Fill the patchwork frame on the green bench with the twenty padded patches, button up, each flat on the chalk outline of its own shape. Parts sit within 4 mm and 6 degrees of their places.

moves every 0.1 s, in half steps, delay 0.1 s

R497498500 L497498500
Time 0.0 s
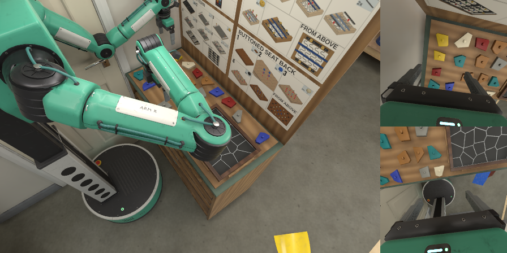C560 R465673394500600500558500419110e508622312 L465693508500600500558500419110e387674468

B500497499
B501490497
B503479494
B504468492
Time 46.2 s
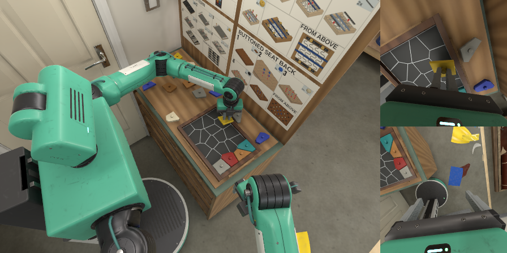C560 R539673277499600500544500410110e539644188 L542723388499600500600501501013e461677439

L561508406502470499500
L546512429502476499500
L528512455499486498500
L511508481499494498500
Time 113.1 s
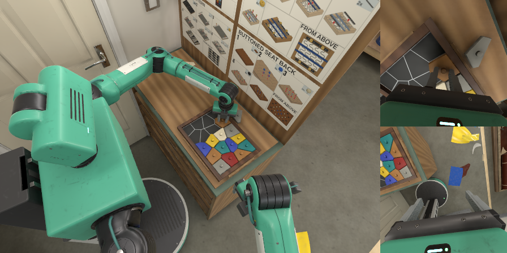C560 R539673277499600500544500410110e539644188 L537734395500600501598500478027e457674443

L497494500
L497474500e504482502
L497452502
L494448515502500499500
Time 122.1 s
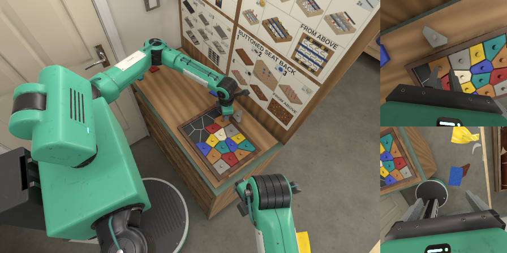C560 R539673277499600500544500410110e539644188 L542724395509600501512500401027e456665446

L580522547499442511500
L558534536499456508500
L537540524498472504500
L515528513
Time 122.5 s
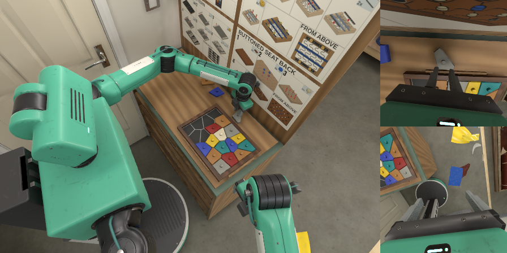C560 R539673277499600500544500410110e539644188 L557729403500600501547501412027e469667436

hold
hold
hold
L497510502
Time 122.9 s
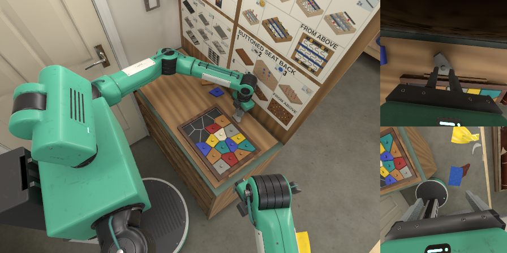C560 R539673277499600500544500410110e539644188 L559732404500600500550500413027e470669434

L497520502500498500500e502504496
L496522501
L497514500500500500473
L497508500
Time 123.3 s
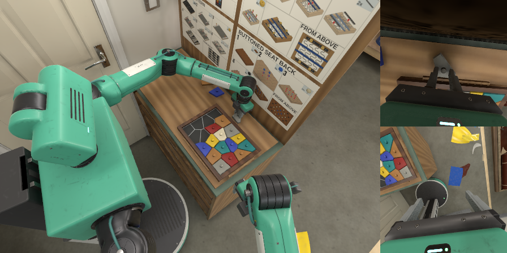C560 R539673277499600500544500410110e539644188 L559736405500600500551500414027e470670434

hold
hold
L497494500
L497470500
L496444501500502500500
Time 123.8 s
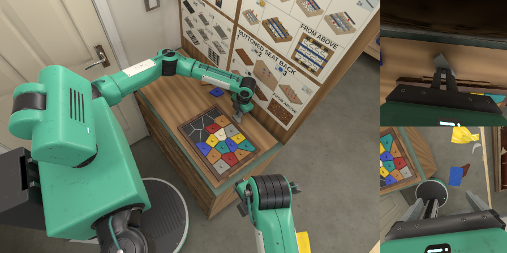C560 R539673277499600500544500410110e539644188 L558735404499600500550501414013e470670434

L490436497500512500500
L484446492500526500500
L472466484500548500500
L464482477499568498500e482490516
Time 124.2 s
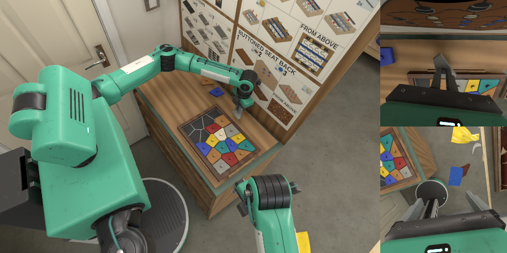C560 R539673277499600500544500410110e539644188 L556724403500600501538501407013e469666436

L456494473500578500500e482490516
L455498472500582500500e485492514
L452498471500584500500
L452498471500584500500
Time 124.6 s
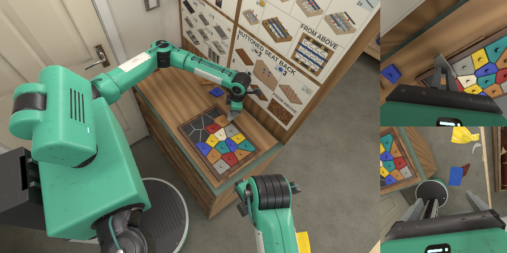C560 R539673277499600500544500410110e539644188 L548723397500600501481501402013e465663440

L452498471500584500500
L454498470498584501500
L455498472498584501500e487492510
L453498473500586500500
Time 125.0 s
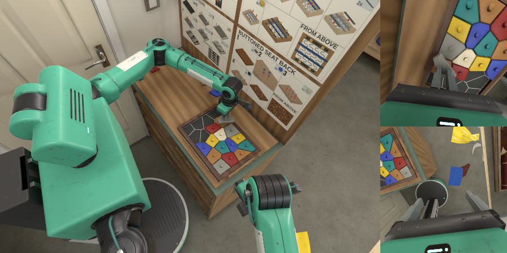C560 R539673277499600500544500410110e539645188 L538723391500600500427500432013e461663443

L453498473500586500500
L453498473500584500500
L454498470500584500500
L454498470500584500500e494490505
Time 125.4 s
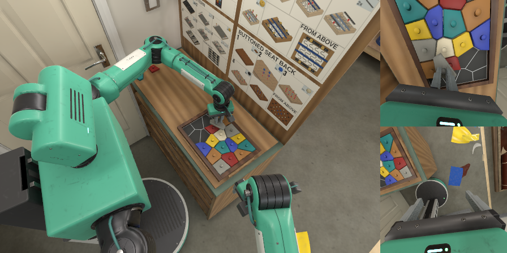C560 R539673277499600500544500410110e539644188 L528723385500600500401500489013e457662446

L454500470500584500500
L455500472500584500500
L453504473500582500500
L457508475500576500500
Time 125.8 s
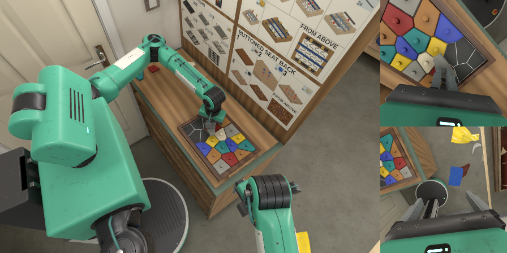C560 R539673277499600500544500410110e539644188 L519723379500600500413500549013e455660447

L468514482500556500500
L480516488500536500500
L489510493500518500500
hold
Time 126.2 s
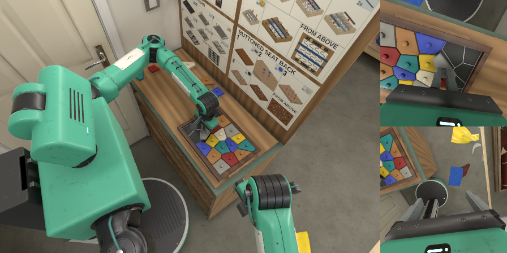C560 R539673277499600500544500410110e539644188 L513726375500600500437500578013e454662447

hold
hold
L497510502e502498499
L497522502
L497530502
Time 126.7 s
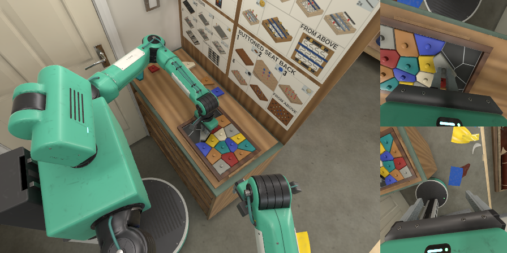C560 R539673277499600500544500410110e539644188 L513727375500600500437500578013e455662447

L497530500
L497522500
L497516500500500500514
hold
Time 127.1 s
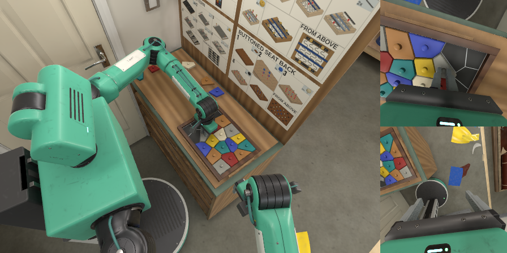C560 R539673277499600500544500410110e539644188 L513733375500600500437500578013e454664447

hold
hold
L498494501
L498474501
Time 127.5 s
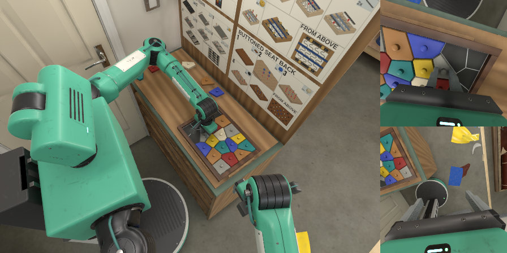C560 R539673277499600500544500410110e539644188 L513734375500600500437500578027e454665447

L497452502
L495448516500490500500
L491460537498474501500
L485476572498452501500
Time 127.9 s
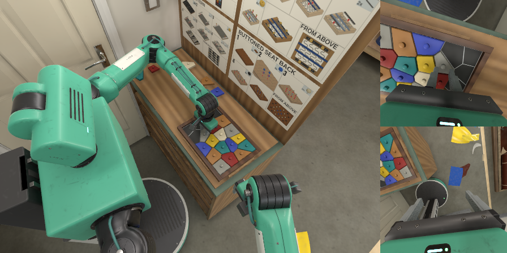C560 R539673277499600500544500410110e539644188 L513727377500600500435500576027e453661448

L480490602497434502500
L477496620495424504500e410488537
L478498624494420502500
L478498624496418501500
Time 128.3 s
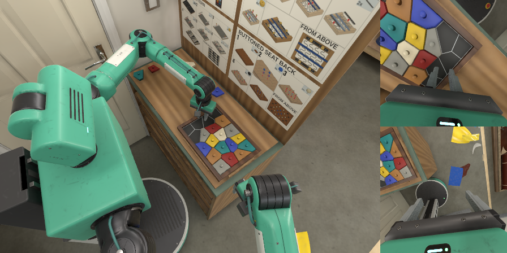C560 R539673277499600500544500410110e539644188 L510724396498600497409500541027e437659455

L476498625496418501500
L478498624496418501500
L478498624496418498500
L478498624496418498500e437490506
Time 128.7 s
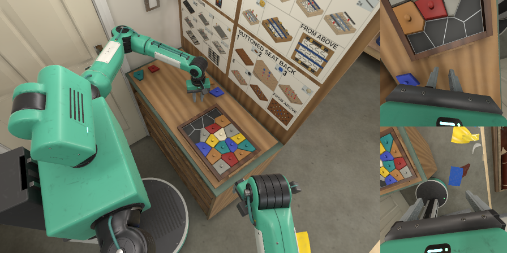C560 R539673277499600500544500410110e539644188 L505723423501600493402499481027e418658460

L478500624496418498500e442486504
L478498624498418497500
L479498623499420496500
L478498621499418496500
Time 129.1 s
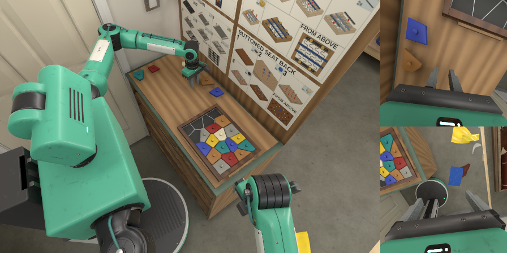C560 R539673277499600500544500410110e539644188 L501723450507599492431499428027e404656461

L476498622499418496500
L479498623499418496500
L479502623501420494500
L478512618501422494500e503500500
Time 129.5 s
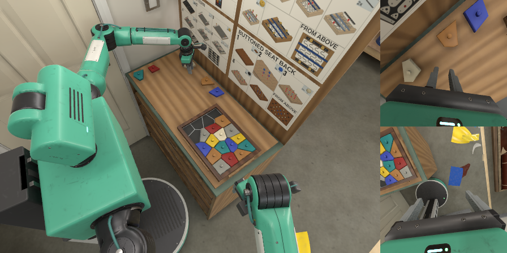C560 R539673277499600500544500410110e539644188 L497724477514599497485499401027e398656461

L480522607502428496500e510502500
L484532581502444496500e516508500
L491538550503464498500
L497524522503484498500
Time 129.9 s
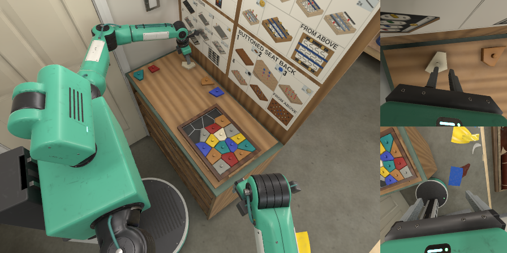C560 R539673277499600500544500410110e539644188 L493728499516599505536499407027e399657461

hold
hold
L498496497501500502500
L499498498
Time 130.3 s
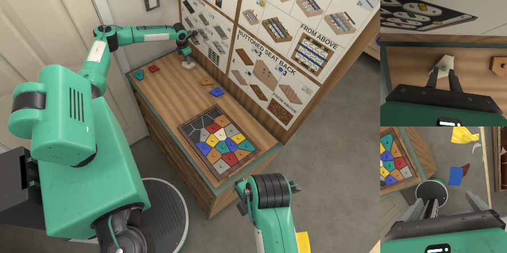C560 R539673277499600500544500410110e539644188 L492732502517598507543500410027e399658461

hold
hold
hold
L499496496
hold
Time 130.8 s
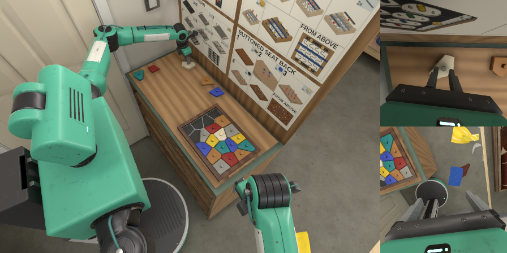C560 R539673277499600500544500410110e539644188 L492732503516598508543500410027e400658461

hold
hold
L499508498
L499518498
L499520498
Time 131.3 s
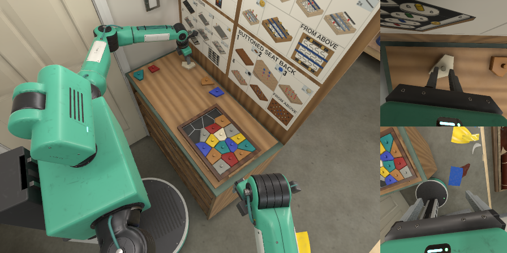C560 R539673277499600500544500410110e539644188 L493732502516598508543500410027e400658461

L499514498500500500473
L499506498
hold
hold
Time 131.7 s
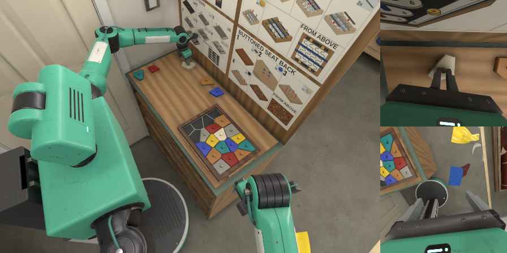C560 R539673277499600500544500410110e539644188 L492736502516598508543500410013e401659461

L499494498
L499470498
L499444496
L500436480500506500500
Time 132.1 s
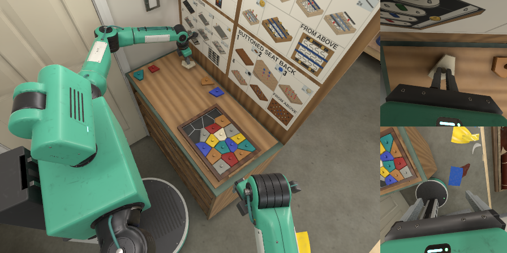C560 R539673277499600500544500410110e539644188 L492732502516598508543500410013e400659461

L501446459500514500500
L505464428500526500500
L507482398500536500500
L509494381500542500500e484490500
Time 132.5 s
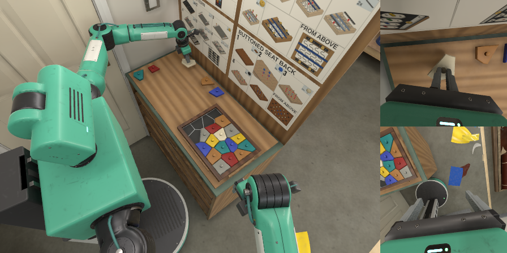C560 R539673277499600500544500410110e539644188 L493723491517598506530501405013e396656461

L508498374499544498500
L509496371497544500500
L509498371498544501500
L510500373500544500500
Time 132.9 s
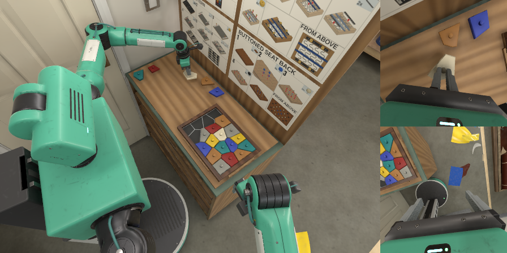C560 R539673277499600500544500410110e539645188 L495722465518598500499500400013e392655460

L510500373500544500500
L507498373498546501500
L509498371498546501500e538506503
L509498371500544500500e548502503
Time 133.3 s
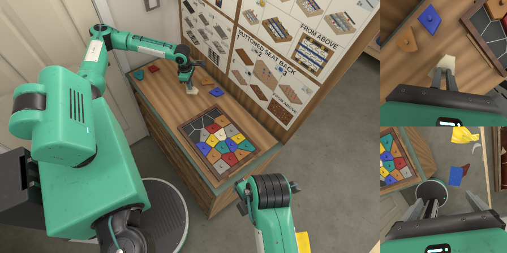C560 R539673277499600500544500410110e539645188 L497723438516598494466500406013e396656461

L508498374500544500500
L508500374498544501500
L508498374497544500500
L508498374499544498500
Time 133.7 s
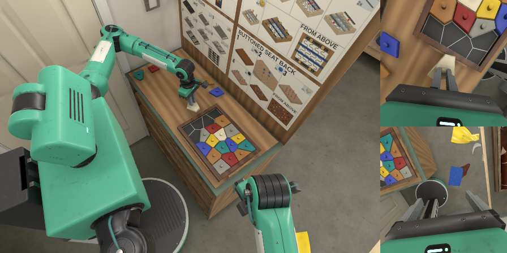C560 R539673277499600500544500410110e539645188 L499723411513599489437500422013e408658461

L508500374500544500500e590516488
L508504377500544500500e599512481
L508508387500540500500
L504512414500530500500
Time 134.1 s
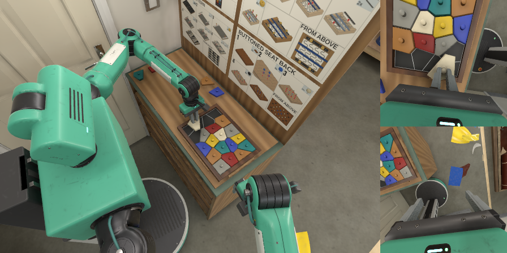C560 R539673277499600500544500410110e539644188 L501723385509599486416500446013e426661458

L501512446499518498500
L499508476497508500500
hold
hold
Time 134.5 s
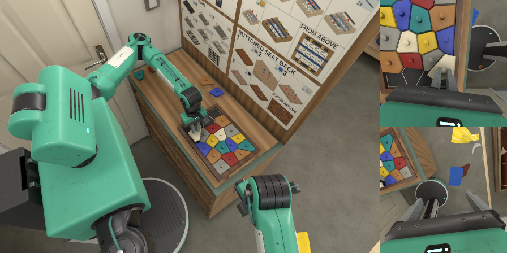C560 R539673277499600500544500410110e539644188 L502726375508598484410500457013e437664455

hold
L497498500
hold
L497504500
L498516501
L500526500
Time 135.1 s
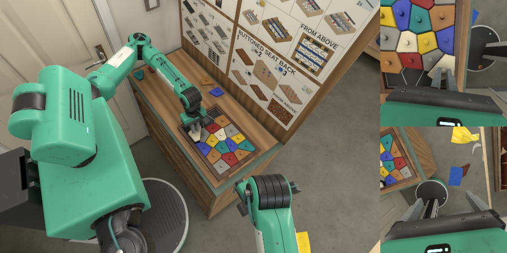C560 R539673277499600500544500410110e539644188 L502726375508598484410500457013e437664455

L500532500
L497528500
L496520498
L496510498502500499514
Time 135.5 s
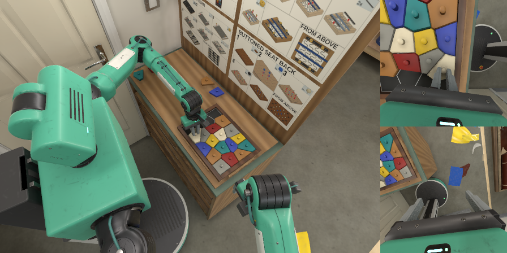C560 R539673277499600500544500410110e539644188 L502732375507598484410500457013e437667454

hold
hold
hold
L498484501
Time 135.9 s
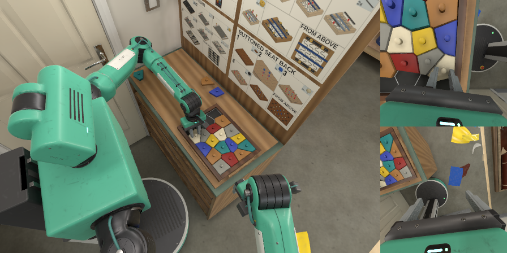C560 R539673277499600500544500410110e539644188 L502734375508598485410500457027e437668454

L498460501
L502450509500494500500
L508456524500484500500
L521470552500464500500e476478511
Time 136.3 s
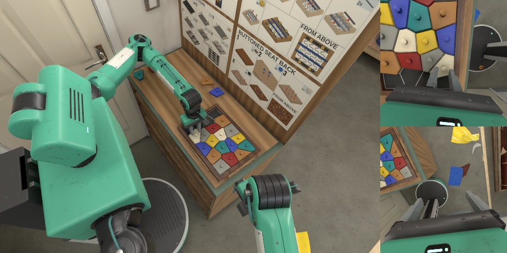C560 R539673277499600500544500410110e539644188 L502727376508598485411500455027e437665455

L536482586500442500500e465478514
L545492607500426500500
L550498619500418500500
L552498622499416498500
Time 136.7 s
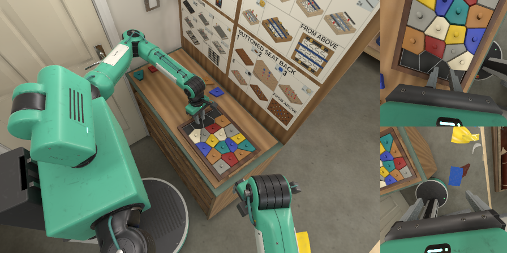C560 R539673277499600500544500410110e539644188 L509723392513598489434500425027e430661457

L552498622499416498500
L551500620500418500500
L552500619502418499500e513496497
L551508617502418499500e523500494
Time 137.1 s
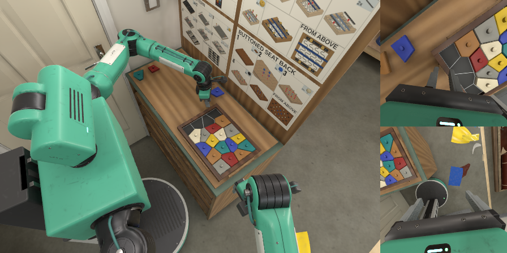C560 R539673277499600500544500410110e539644188 L521723418517598498490499400027e426662458

L549516614502420499500e529504492
L541528595501432502500
L528536565501454502500
L514534535502474499500
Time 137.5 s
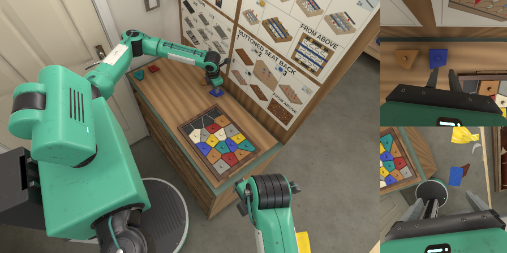C560 R539673277499600500544500410110e539644188 L531727441515599508546500411027e432662457

L504516512
L498502501502498499500
L499498498
hold
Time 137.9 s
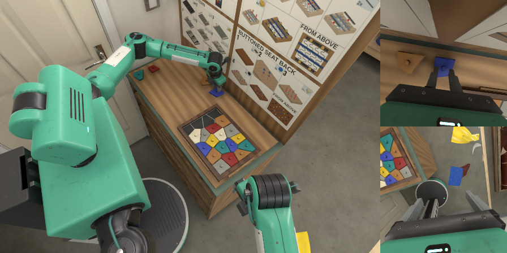C560 R539673277499600500544500410110e539644188 L533731446515598510556500417027e434664456

Le507490499
Le508474501
L499496498e511462501
Le513460500
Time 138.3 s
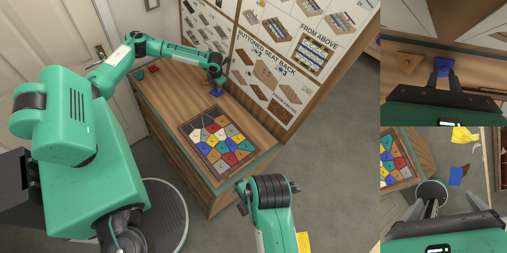C560 R539673277499600500544500410110e539644188 L534732446515598510556500417027e434662456

Le514458499
hold
L499498498
hold
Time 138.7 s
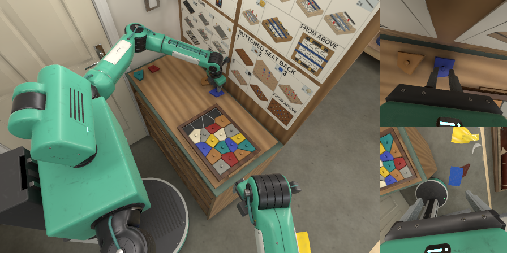C560 R539673277499600500544500410110e539644188 L534731446515598510556500417027e436654456

hold
hold
L496508501
L494518502
L496522501
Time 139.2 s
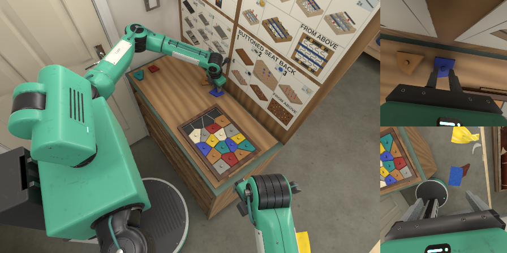C560 R539673277499600500544500410110e539644188 L533733446514598510556500417027e436654456

L497516500
L497508500
hold
hold
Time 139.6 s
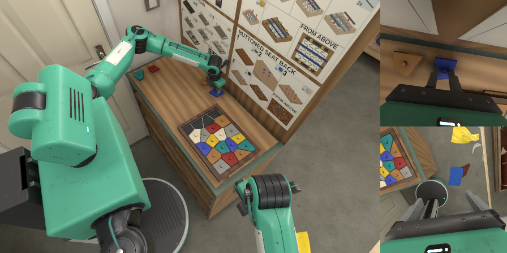C560 R539673277499600500544500410110e539644188 L533736447515598510556500417027e436656456

L499498498500500500473
hold
hold
hold
L497482500
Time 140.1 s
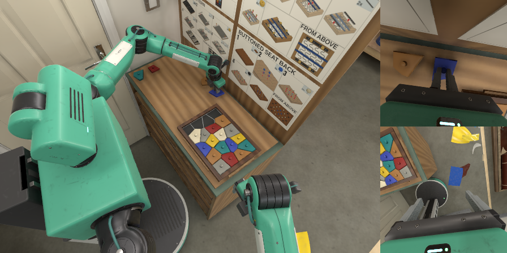C560 R539673277499600500544500410110e539644188 L533736446514598510556500417012e436656456

L497454500e497474502
L497438492
L496440478
L493458455
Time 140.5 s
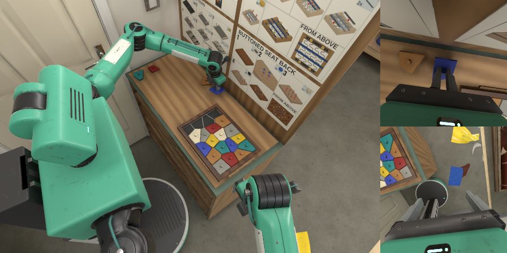C560 R539673277499600500544500410110e539644188 L533728446515598510556500417012e435652457

L489476427
L485490410
L484496401e522496493
L484502398e528496491
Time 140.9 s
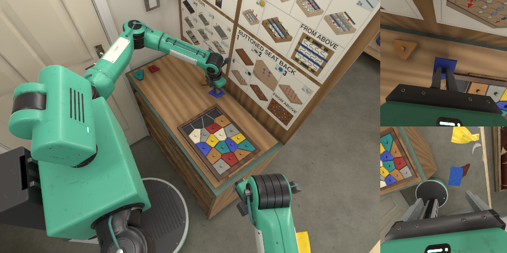C560 R539673277499600500544500410110e539644188 L531723432515598511556501417012e436650456

L485506403
L486510417
L490512442
L493510468
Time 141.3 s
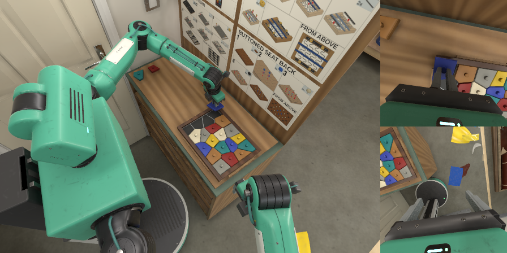C560 R539673277499600500544500410110e539644188 L528724412515598511556501417012e442650454

hold
L496500498
hold
hold
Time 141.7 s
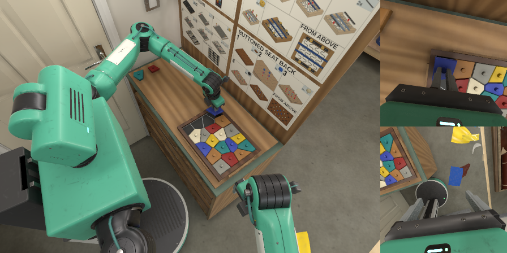C560 R539673277499600500544500410110e539644188 L527726408514598510556500417012e444651454

hold
hold
L497500502
hold
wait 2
